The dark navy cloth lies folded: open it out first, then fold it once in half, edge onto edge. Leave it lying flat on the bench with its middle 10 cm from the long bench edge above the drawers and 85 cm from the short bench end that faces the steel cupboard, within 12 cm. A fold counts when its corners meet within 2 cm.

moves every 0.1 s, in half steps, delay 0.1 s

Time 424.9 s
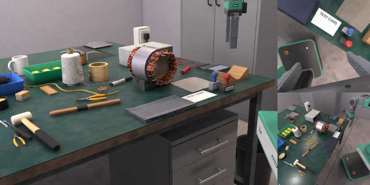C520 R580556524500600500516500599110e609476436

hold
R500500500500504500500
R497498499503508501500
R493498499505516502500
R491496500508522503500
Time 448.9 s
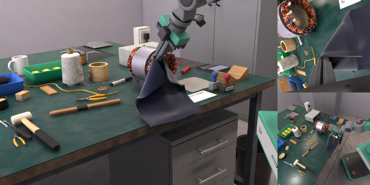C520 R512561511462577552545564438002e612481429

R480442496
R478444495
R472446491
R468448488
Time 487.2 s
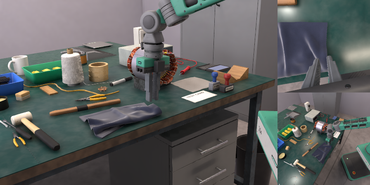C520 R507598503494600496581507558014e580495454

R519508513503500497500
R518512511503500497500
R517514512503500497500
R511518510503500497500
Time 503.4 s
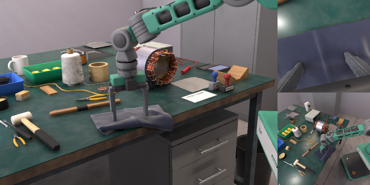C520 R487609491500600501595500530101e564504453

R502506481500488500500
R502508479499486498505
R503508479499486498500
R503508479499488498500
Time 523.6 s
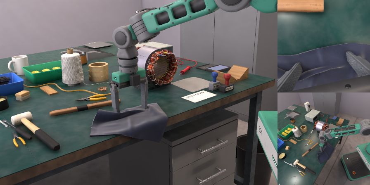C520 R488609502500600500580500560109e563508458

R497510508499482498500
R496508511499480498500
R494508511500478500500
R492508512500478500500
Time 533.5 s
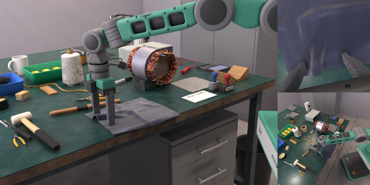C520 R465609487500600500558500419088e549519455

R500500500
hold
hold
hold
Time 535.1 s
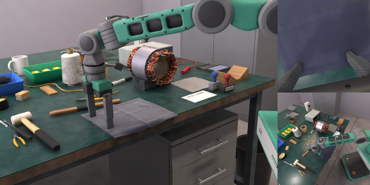C520 R462609484501600501558500419109e547520453

R484508481
R483508482
R481508482
R482508484
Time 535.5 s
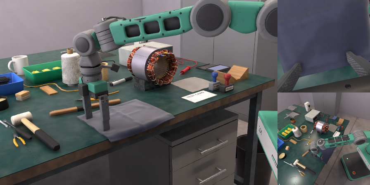C520 R459609480501600501558500419109e545522451

R482508484
R481508482
R481508482
R481508482
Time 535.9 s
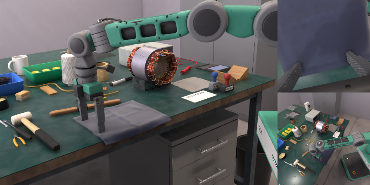C520 R456609477501600501558500419109e543525450

R482508484
R480508485
R480508485
R480508485
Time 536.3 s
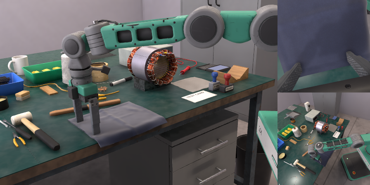C520 R452609474501600501558500419109e540529449

R482508484
R482508484
R479508483
R483508486
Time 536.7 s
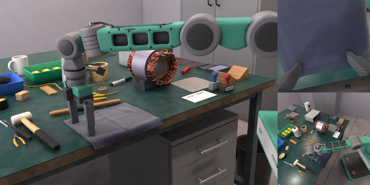C520 R449609472501600501558500419109e538534448

R486510489
R489508490
R490508492
hold
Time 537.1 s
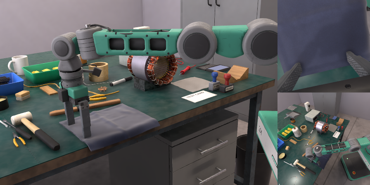C520 R446609470501600500558500419109e536539448

hold
hold
R497508499
R496508502
R495508503
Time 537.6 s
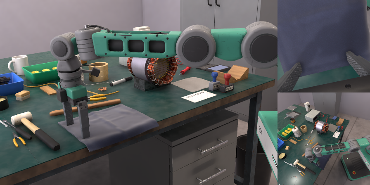C520 R445609469501600500558500419109e535540447

R494508505
R493508508
R494508507
R496508506
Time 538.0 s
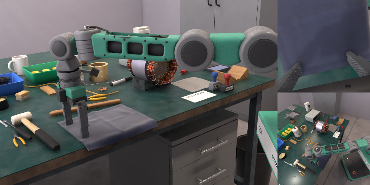C520 R444609470501600500558500419110e534544448

hold
hold
hold
R499500503e504480500
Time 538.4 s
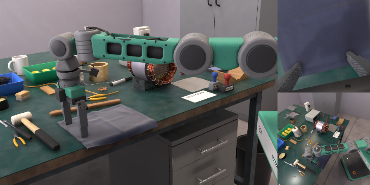C520 R444609470501600500558500419110e534546448

R502492504501500502500
R503480503503500503500
R508468498505500506495
R516458492510500508500
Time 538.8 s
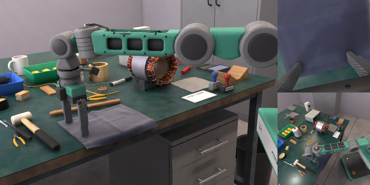C520 R445607471500600501558501419110e535538448

R530456488516500510484
R541460483522500514500
R550466479525500517472
R556472478529500520500
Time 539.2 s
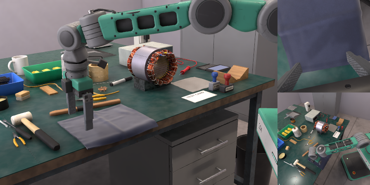C520 R450600469492599511558514419105e544515441

R555480477529500520477
R557490476529500520500
R557494476528502518488
R553500477526502519500
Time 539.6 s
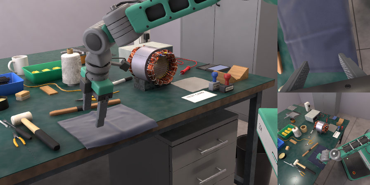C520 R461596464478593530554537425073e561498432

R552506478526500519492
R552510480528500518500
R552512480528500518494
R551512481528502518500
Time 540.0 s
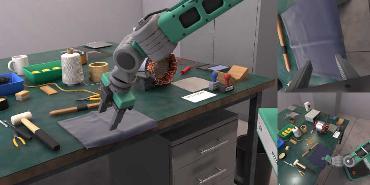C520 R474597459464580549546561435053e574493424

R545514483526502519494
R539522484526500519500
R536530488528500518496
R532542494528500518500
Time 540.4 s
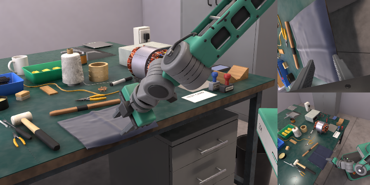C520 R482599456456566561538575446045e576494419

R528546498526500519500
R518546505521500517500
R504540509516500510500
R496530511510500507500
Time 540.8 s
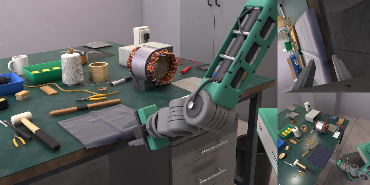C520 R488608455449548571528588461041e570505411

R497522508506500504500
R497512503
hold
hold
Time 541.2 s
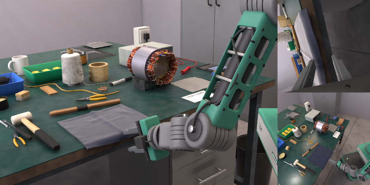C520 R487613457447543573525590465041e566512409

hold
R497498503501500502495
R494496507501500502489
R494494511
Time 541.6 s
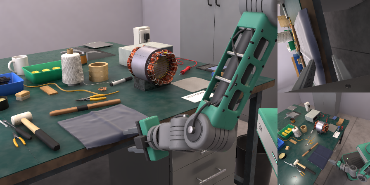C520 R486613457447542574524591466041e566512409

R492492512500500500486
R491494513
R488496512
R489496514
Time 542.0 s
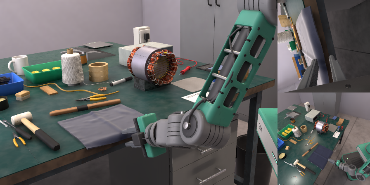C520 R485612460447542574524591466027e566511410

R491496513
R492498512
R493498510
R496496506
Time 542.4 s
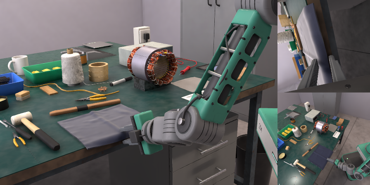C520 R483611463447542574524591466027e565511412

R499494503
R501494502
R502494499
R503494497
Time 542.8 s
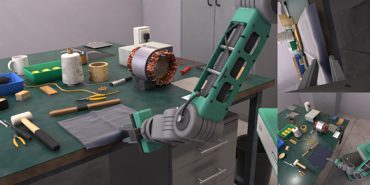C520 R483610463447542574524591466027e565510413

R503492497
hold
hold
hold
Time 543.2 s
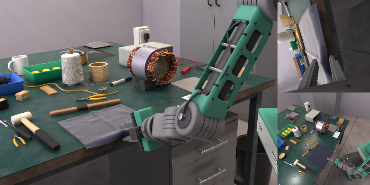C520 R483609463447542574524591466027e566509412

R501496497
R503492497499500498503
R503490497
R501492497
hold
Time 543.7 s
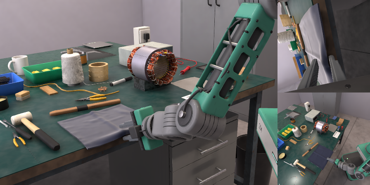C520 R483608462447543573525590465027e567508413

R500498500500502500496
hold
R500500500500500500490
hold
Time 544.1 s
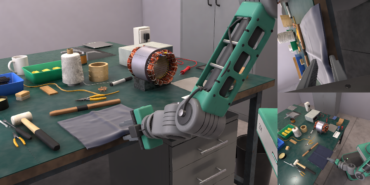C520 R483607462448543574525590465030e567508412

hold
hold
R500502500500500500494
R502502499
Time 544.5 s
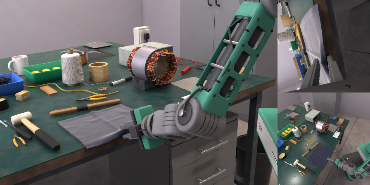C520 R483607462448543574525590465020e567508413

R502502499500500500494
R502502499
R501504497500500500495
R501502497500500500495
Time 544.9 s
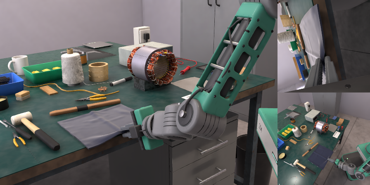C520 R484607462448543574525590465009e567508412

hold
hold
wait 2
R501500502497500499500
R499498503494500496500
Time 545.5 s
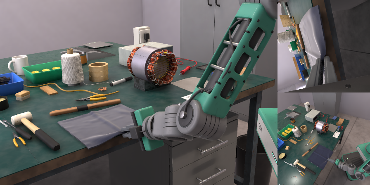C520 R484608461448543574525590465007e567508412

R499492503490500493500
R498490501486500489500
R500486500480500485500
R498486501476500482500
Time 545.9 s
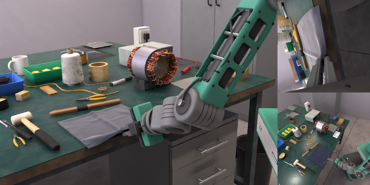C520 R484606462450552570530586458007e570501417

R501484502475500483500
R502486504474500481500
R498484505474500481500
R495486504474500481490
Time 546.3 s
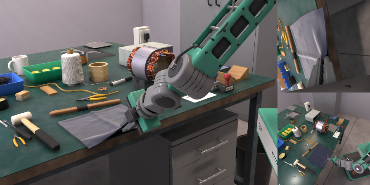C520 R484604462457567561539575446004e575495422

R494486505474500481500
R494486507474500481500
R491486509474500481500
R493488508475500483500
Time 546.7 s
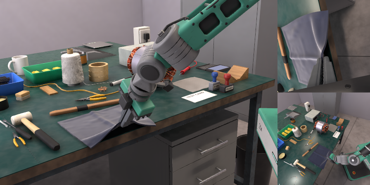C520 R483601463466582547547558434003e578490427

R491488513474500481500
R488488517474500481500
R480490524473500480500
R479490530471500480500
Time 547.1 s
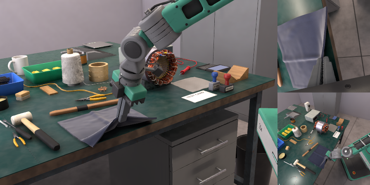C520 R481598466478592532554539425002e575490432

R478492534474500481500
R478492532478500486500
R480496529485500491500
R481500526490500493500
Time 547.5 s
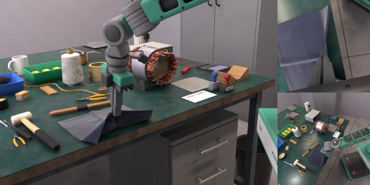C520 R476596472490598515557518420002e566494440

R482502524494500496500
R480500524497500497500
R481500526497500497500
R480500527
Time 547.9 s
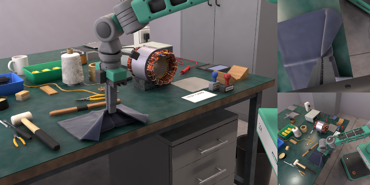C520 R472596477493599509558512419002e561499444

R479502525497500499500
R478500523
R481502522
R485502520
